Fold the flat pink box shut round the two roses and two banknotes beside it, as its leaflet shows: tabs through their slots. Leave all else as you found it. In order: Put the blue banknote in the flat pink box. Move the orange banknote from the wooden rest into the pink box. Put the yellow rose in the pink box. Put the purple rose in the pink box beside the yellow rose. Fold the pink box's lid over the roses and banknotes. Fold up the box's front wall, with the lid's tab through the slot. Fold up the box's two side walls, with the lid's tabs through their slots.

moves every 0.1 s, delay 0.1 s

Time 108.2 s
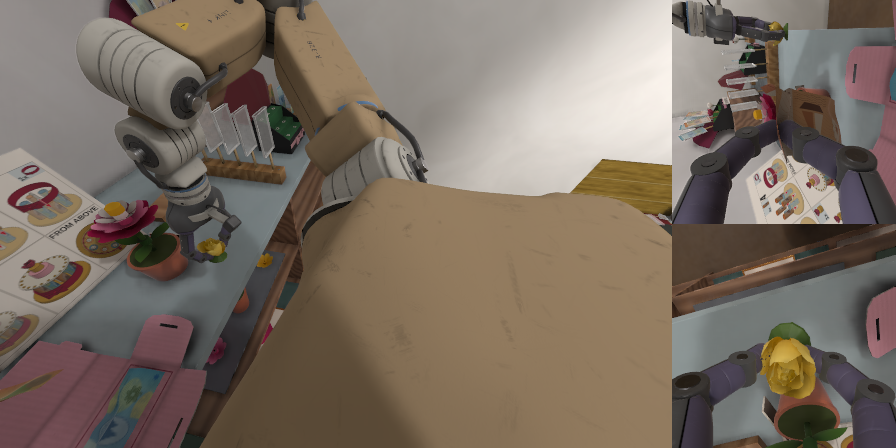C547 R443592319487599504452497412016t500484645i500516646e484506355 L411565245515537592495593463000t500503645i500492648e425537128 E420546

E506501
E526502
E556505
E589507
E619510
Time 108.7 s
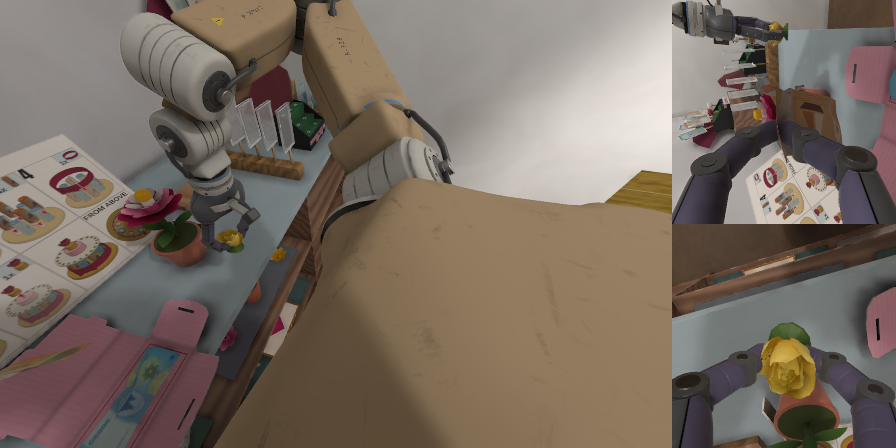C548 R454592326487599506441497419016t500484645i500516646e499506357 L414564257526537589490593464000t500503645i500492648e413537139 E428547

E642512
E655513
E656513
E649512
E630511
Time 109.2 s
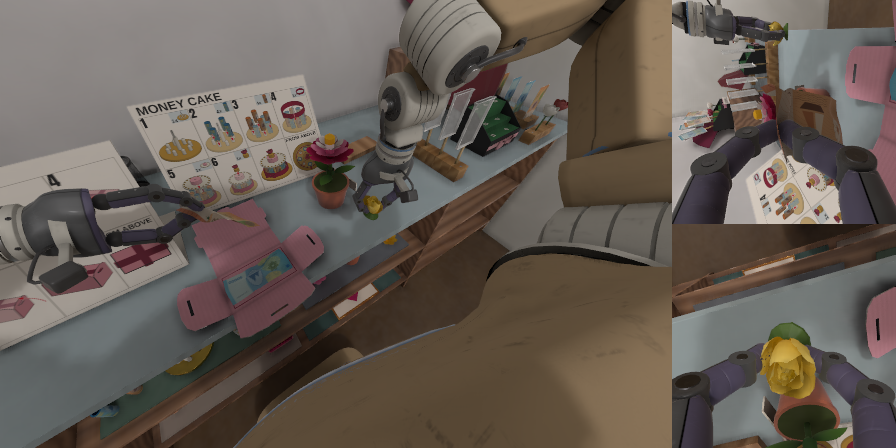C551 R532590334495599513402497481016t500484645i500516646e587504326 L456563311580537547468593481000t500503645i500492648e375536226 E471551

E602508
E567505
hold
hold
hold
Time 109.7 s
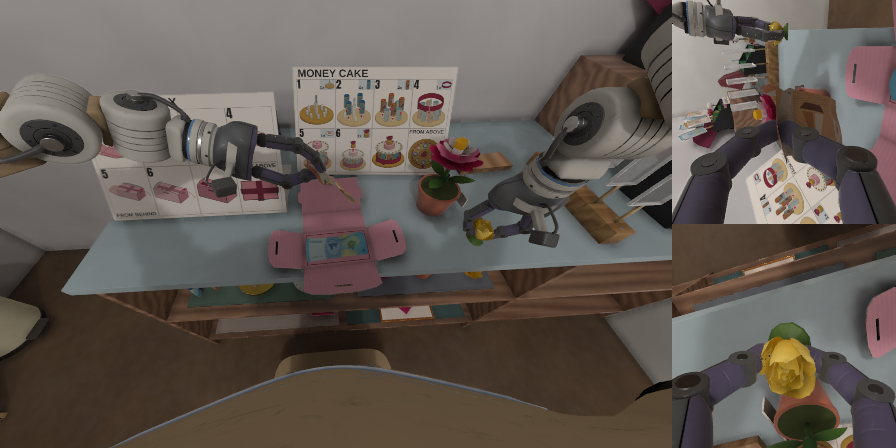C553 R574590312501599514403497525016t500484645i500516646e620504281 L495562324593537508463593496000t500503645i500492648e385535282 E496553

hold
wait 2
L500500499
L502508499499503500500
L505518500498506500500
L508527501497508500500
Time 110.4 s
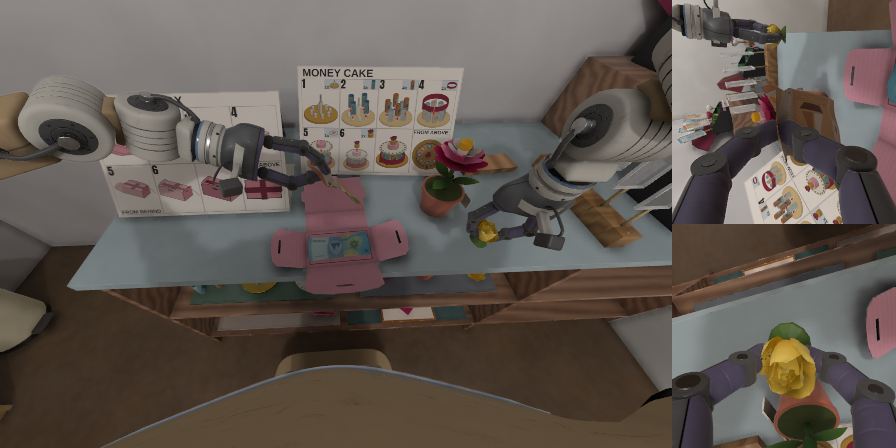C553 R575590311501599514403497526016t500484645i500516646e620504280 L496565324593537505463593497000t500503645i500492648e386536284 E497553

L509532502496509500500
L509535501496510500500
L509534501496510500500
L510534501496510500500
L510533501496510500500
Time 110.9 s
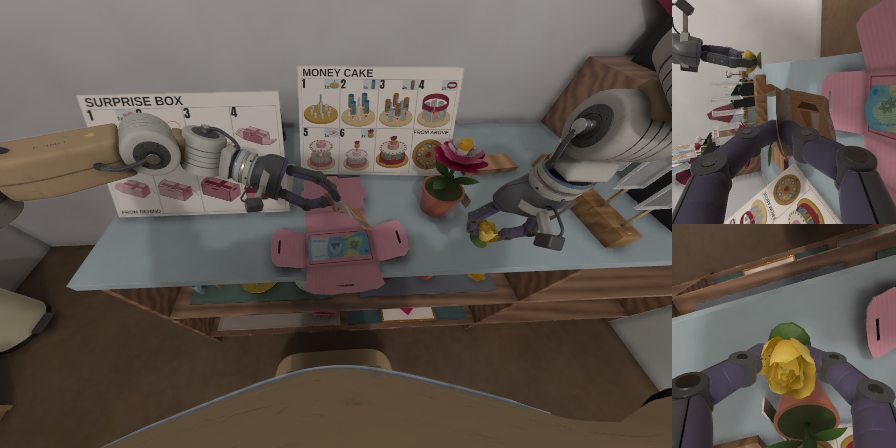C553 R575590311501599514403498526016t500484645i500516646e620504280 L501583325592536486463593496000t500503645i500492647e396543290 E497553

L508529501497508500500
L506521501498506500500
L503512499
hold
L499499499500500500500
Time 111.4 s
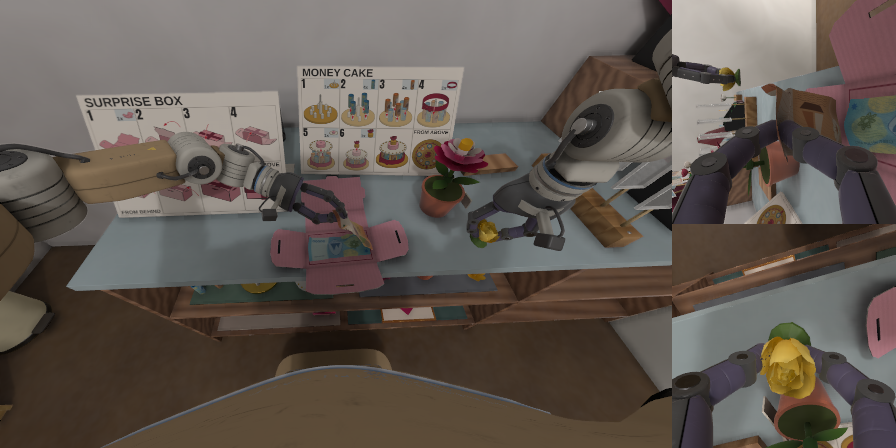C553 R575590311501599514403497526016t500484645i500516646e620504280 L504594326590535474463593496000t500503645i500492647e408549295 E497553

L499498499
hold
L499499498
L496504498500500502500
L492510498499500505500
L489513498499500507500
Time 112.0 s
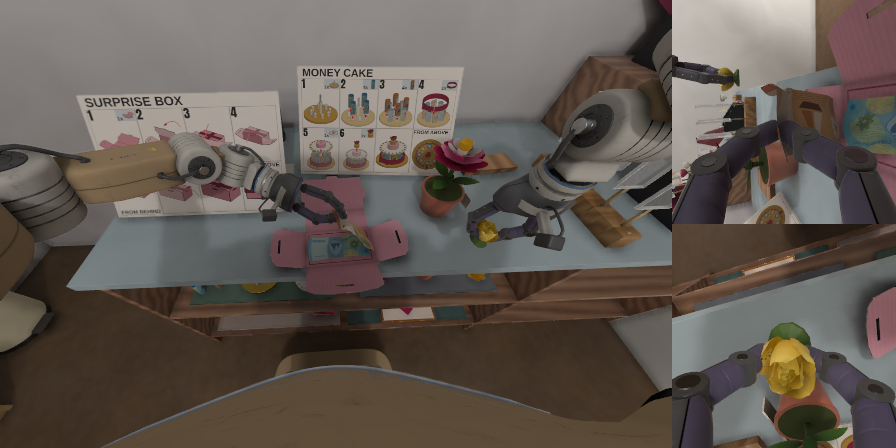C553 R575590311501599514403497526016t500484645i500516646e620504280 L504595326589536473462592496000t500503645i500492647e408549296 E497553

L489514498499500507500
L489515498500500507500
L489515498500500508500
L490514498499500509500
L491513498499500509500
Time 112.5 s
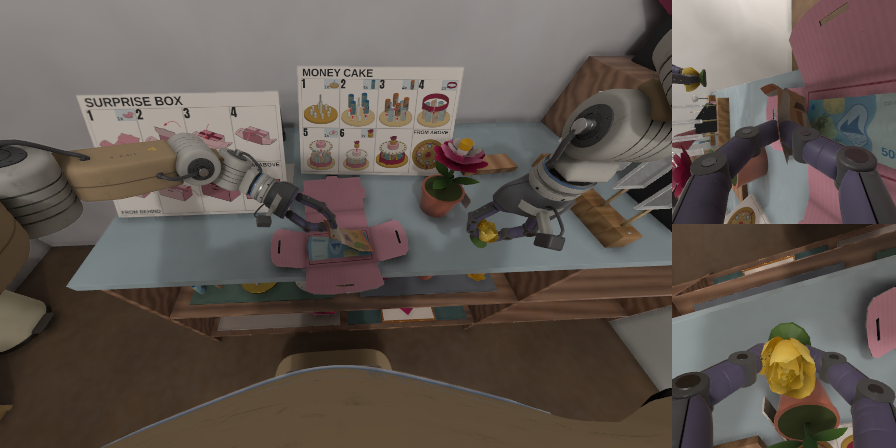C553 R575590311501599514403497526016t500484645i500516646e620504280 L498604325584547473450587495000t500502645i500492648e408547296 E497553

L491514497499500510500
L491513497499500511500
L492513498499500511500
L493513498499500511500
L495512498499500511500
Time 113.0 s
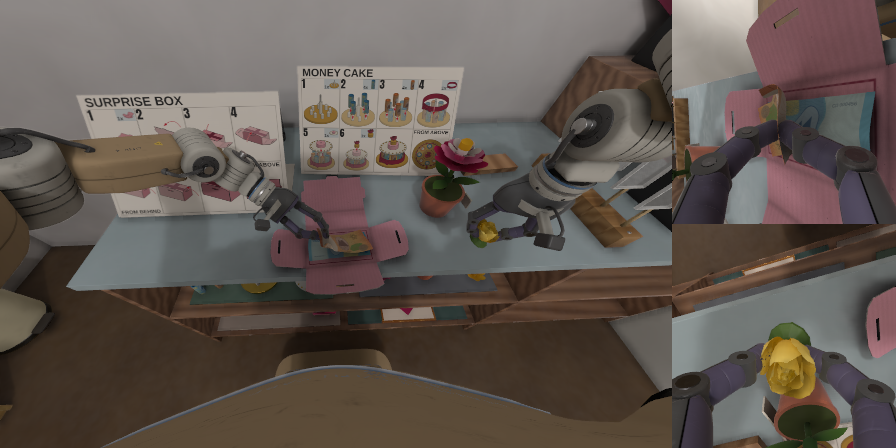C553 R575590311501599514403497526016t500484645i500516646e620504280 L494612325575560472436576493000t500502645i500492648e412544297 E497553

L496511499499500511500
L497510499499500510500e517492503
L497509498500500509500
L498505498500500506500
hold
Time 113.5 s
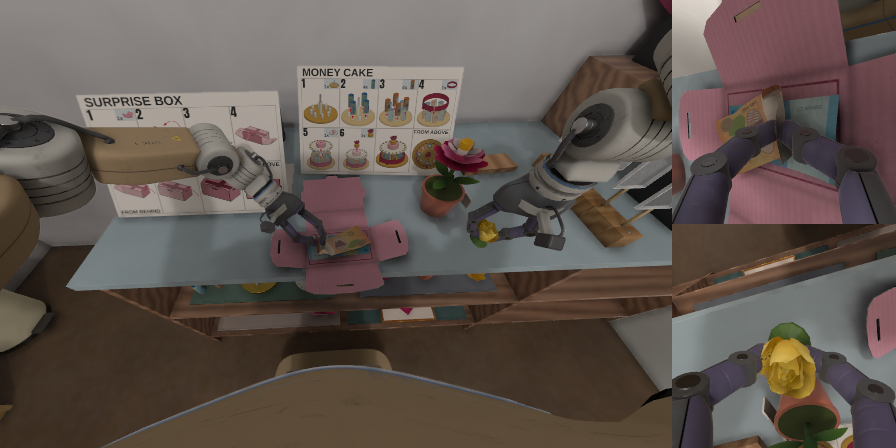C553 R575589311501599514403497526016t500484645i500516646e620503280 L491618324563572470423563492000t500502645i500492648e418540299 E497553

hold
hold
L500499501500506500500
L500499502500511501500
L501499503500514501500
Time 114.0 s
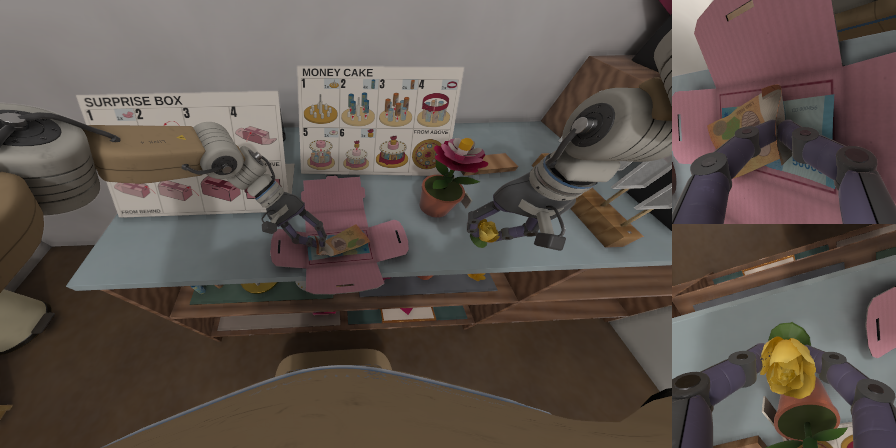C553 R575589311501599514403497526016t500484645i500516646e620504280 L491619325560573468421562494000t500502645i500492648e421540300 E497553

L502499503500514501500
L502499502501513501500
L501499501501513501500
L501501501501509505500
L502502500502505508500t500476484i500540472
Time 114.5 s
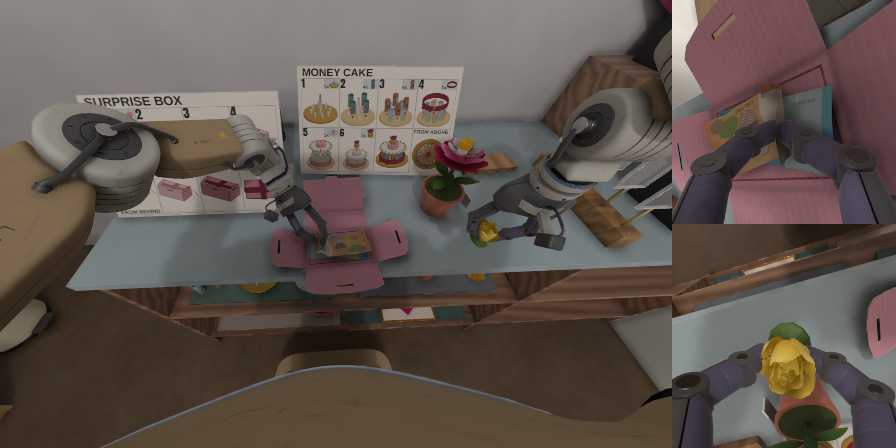C553 R575589311501599514403497526016t500484645i500516646e620503280 L492619326549575455421560513000t500502645i500492648e439541300 E497553

L500501498502502508500t500487491i500528482
L498500497502500507500t500509499i500502495
L497499498502499506500t500523501i500483498
L498498498501500506500t500526502i500478499
L498497498501500505500t500520501
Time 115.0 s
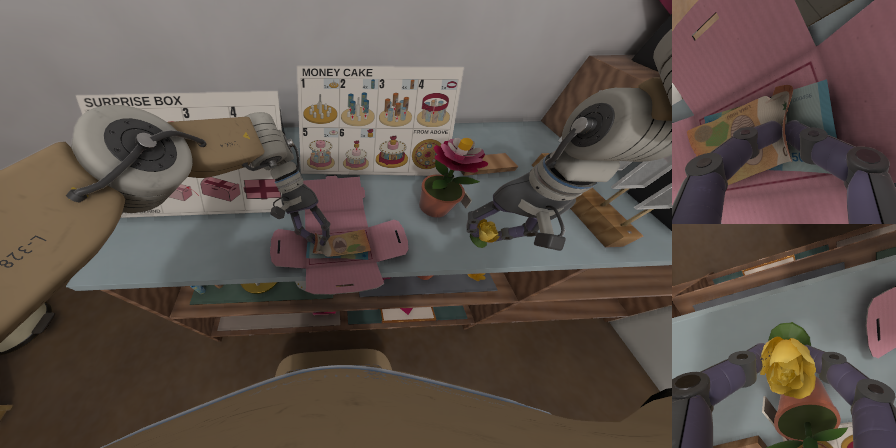C553 R574589311501599514403497526016t500484645i500516646e620503280 L492621327537582456415549518004t500511644i500490645e447540299 E497553

L497497497501500505500t500508500i500491501
L497497497501500505500t500501501
L497497497501500505500t500499501
L497497498501500505500t500499500
L497497497501500504500
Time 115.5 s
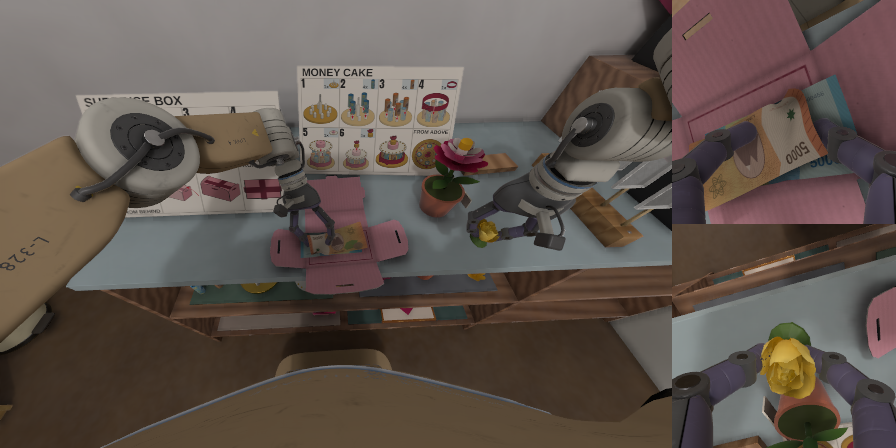C553 R575589311501599514403497526016t500484645i500516646e620503280 L491620327529585457411540519041t500529646i500472646e450538299 E497553

L497496497502500504500
L497496498502500505500
L497496498501500504500
L496495497501500503500
L494491497500500502500
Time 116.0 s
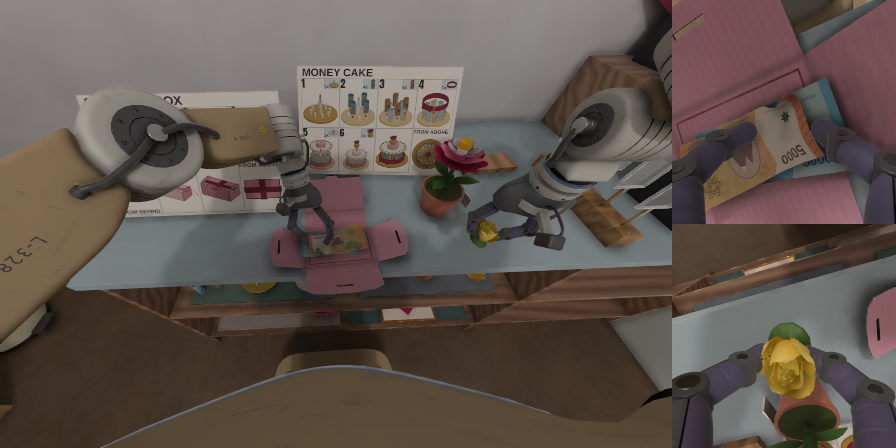C553 R574589311501599514403497526016t500484645i500516646e619503280 L490619327522588459408533520040t500528646i500472647e452536298 E497553

R497498499 L491485497
R491500502500497500500 L492477497
R482502506500493500500 L493471497
R469504510500489500500 L492466497501501500500
R458506513500485500500 L488466496503503501500
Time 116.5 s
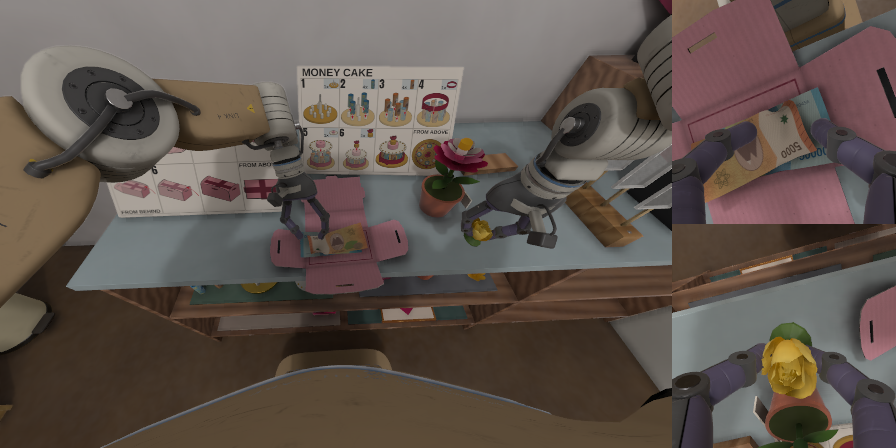C553 R571590313501599514402497522016t500484645i500516646e617503283 L487610326521589459407531520040t500528646i500472647e449527298 E497553

R449508512501482500500 L479475493508506502500
R444510511501480500500e453501528 L471486490512509503500
R441510510501479501500e451503525 L466491488515511504500
R442510510500479501500e451506521 L463491488516513504500e463475491
R442511510500479501500 L460491487518514505500e459477488
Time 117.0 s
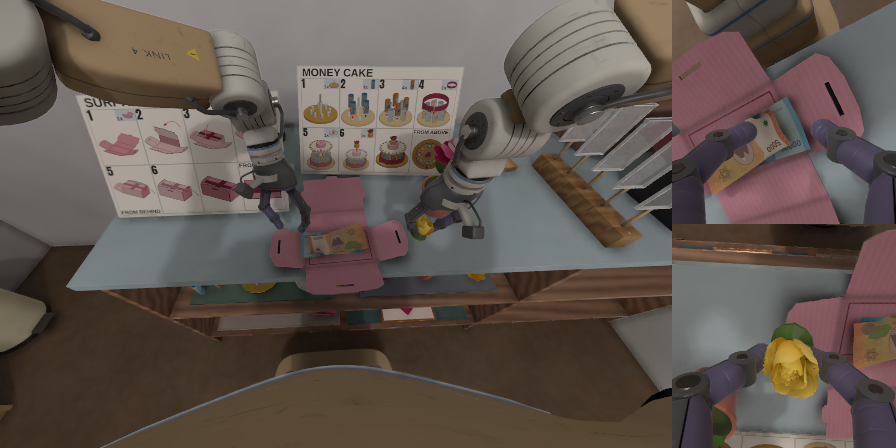C553 R546595319497599513401498490016t500484645i500516646e595503296 L475600324513595473409523535040t500528646i500472647e437510294 E497553

R443511510500479501500 L458491487519514505500e459478484
R447509510501480501500 L458491486519514505500e458483483
R453507509501482501500 L459491486518514505500e460487482
R466505506501487500500 L468493489514512505500
R477504504501491500500 L477495492511508504500
